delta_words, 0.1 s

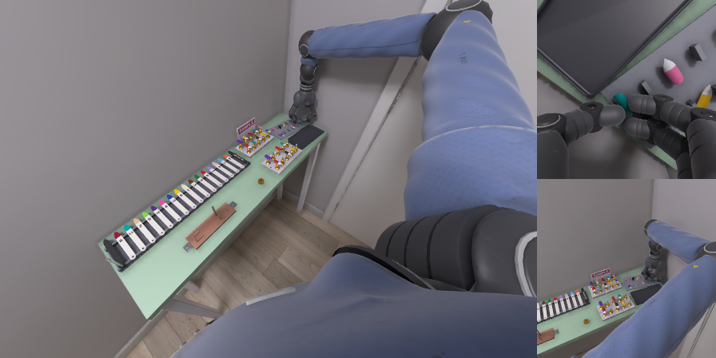R 177 557 873, 1 100 3, -100 1 3, 1, tips 0 -13 159, 15 11 160, -15 8 160. Base. Camera 572, 0 77 64, 100 0 0

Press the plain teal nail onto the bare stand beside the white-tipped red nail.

R left 2 tipaway 2 ccw 7 tipright 3 open 1t500501499i500499499m500501499
